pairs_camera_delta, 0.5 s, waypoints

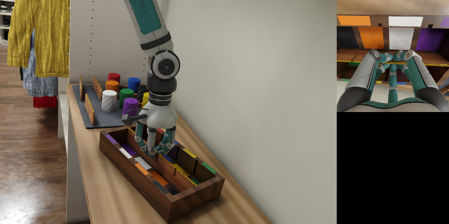R -38 109 816, -11 91 40, 24 -37 90, 11, tips 0 -14 145, 14 -5 145, 7 14 146, -6 9 143, -14 -2 146. Base. Camera 503, 16 -89 -42

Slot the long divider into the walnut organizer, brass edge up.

position x=+4 y=-7 z=-1 rotation rx=+0.0 ry=+0.8 rz=+0.0 grip=+21 thumb thumb_x=+0 thumb_y=-11 thumb_z=+1 index index_x=+13 index_y=-3 index_z=+1 middle middle_x=+6 middle_y=+5 middle_z=+1 ring ring_x=-7 ring_y=+9 ring_z=+2 little little_x=-8 little_y=-5 little_z=+1 | base forward=+0 left=+0 turn_left=+0.0
